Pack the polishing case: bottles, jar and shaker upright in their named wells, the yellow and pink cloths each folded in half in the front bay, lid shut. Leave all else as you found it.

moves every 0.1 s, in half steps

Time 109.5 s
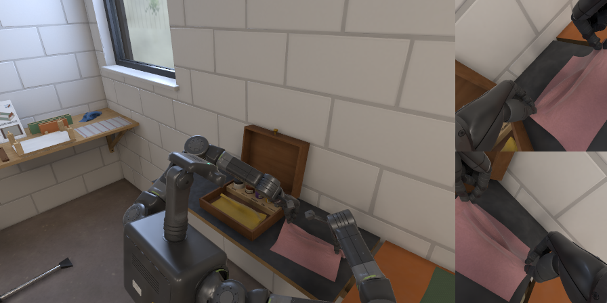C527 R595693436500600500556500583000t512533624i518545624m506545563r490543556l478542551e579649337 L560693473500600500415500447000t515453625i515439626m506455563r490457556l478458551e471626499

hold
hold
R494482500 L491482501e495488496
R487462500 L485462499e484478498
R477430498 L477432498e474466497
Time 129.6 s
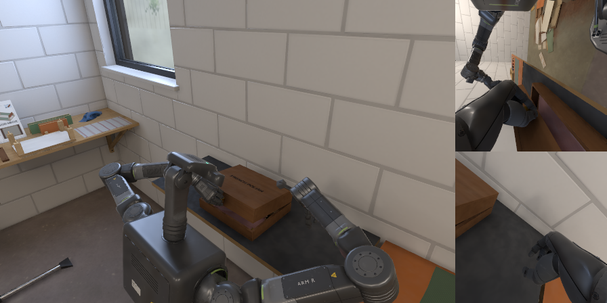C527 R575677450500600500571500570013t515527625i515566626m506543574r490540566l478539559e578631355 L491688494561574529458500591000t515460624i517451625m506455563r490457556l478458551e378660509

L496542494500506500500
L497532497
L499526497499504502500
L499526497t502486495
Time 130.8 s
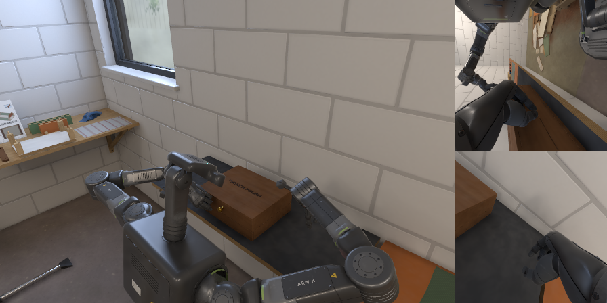C527 R575677450500600500571500571013t515527625i515566626m506543574r490540566l478539559e578631355 L477695500562574525462501592000t514463625i517448626m506457570r490459559l479459554e366664499

L440446559t501520500i498474500m500500505r500501507l501503504e474516473
L442434564t500520499i498476500r500501506l500502505e483508483
L442432564i499482498e491504490
L446434561i500493498e497502497
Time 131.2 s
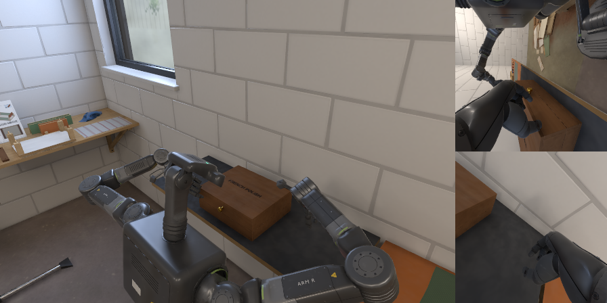C527 R576677450500600500571500570013t515527625i515566626m506543574r490540566l478539559e578631355 L467684512562574525462501592029t515483625i515422626m506456574r490460566l478462559e362666494

L458452546e501502503
L473466533
L487482517
hold
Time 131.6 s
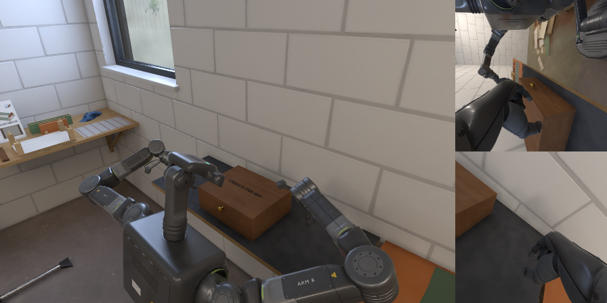C527 R575677450500600500571500570013t515527625i515566626m506543574r490540566l478539559e578631355 L460677519562574525462501592032t515485624i515421625m506456574r490460566l478461559e363666495

hold
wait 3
L501496496
L503496497
hold
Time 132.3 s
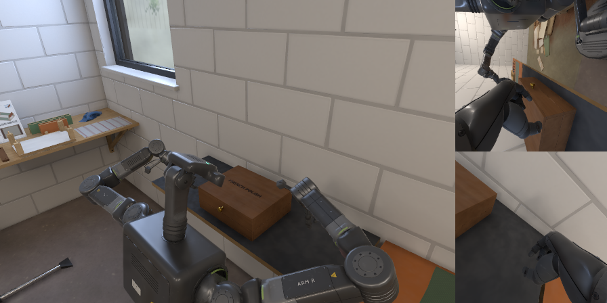C527 R575677450500600500571500570013t515527625i515566626m506543574r490540566l478539559e578631355 L460677519562574525462501592032t515485624i515421625m506456574r490460566l478461559e363666495

hold
hold
hold
hold
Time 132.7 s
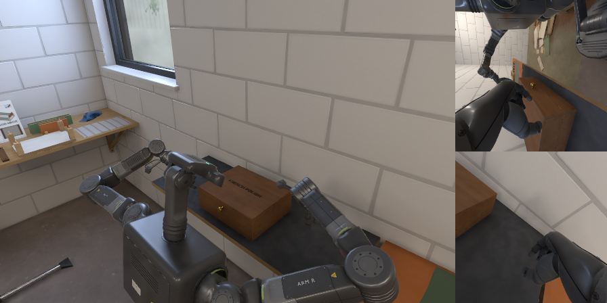C527 R575677450500600500571500570013t515527625i515566626m506543574r490540566l478539559e578631355 L461677519562574525462501592032t515485624i515421625m506456574r490460566l478461559e363666495

hold
hold
hold
hold
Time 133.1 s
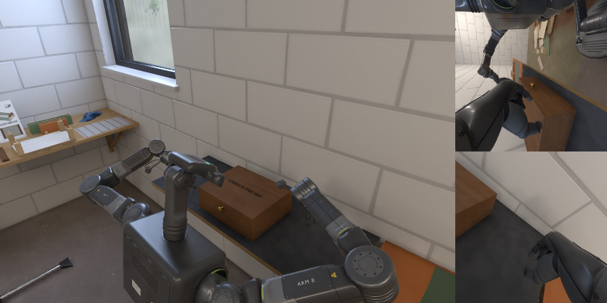C527 R575677450500600500571500570013t515527625i515566626m506543574r490540566l478539559e578631355 L461677519562574525462501592032t515485624i515421625m506456574r490460566l478461559e363666495

done
